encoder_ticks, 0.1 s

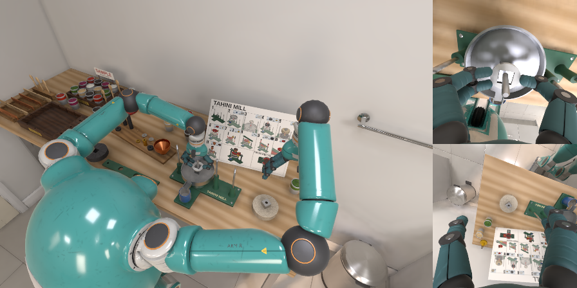R joints 111 91 -65 91 110 -115 -88, 416 -395 344, 0 -1 -100, -49 87 -1, 126, tips 0 -75 146, 12 74 147, -12 74 147. L joints 104 34 -77 97 -84 86 12, 417 -23 111, -1 -1 -100, 29 -96 0, 41, tips 0 31 130, 12 -27 131, -12 -27 131. Torso joints 469. Base. Camera -87 -462 926, 58 40 -71, 59 -81 3
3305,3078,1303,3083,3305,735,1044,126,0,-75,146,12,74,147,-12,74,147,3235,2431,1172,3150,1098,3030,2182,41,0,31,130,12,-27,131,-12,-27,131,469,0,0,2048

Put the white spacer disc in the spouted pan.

3305,3078,1303,3083,3305,735,1044,126,0,-75,146,12,74,147,-12,74,147,3233,2430,1170,3150,1095,3028,2182,27,0,27,128,12,-23,130,-12,-23,130,469,0,0,2048
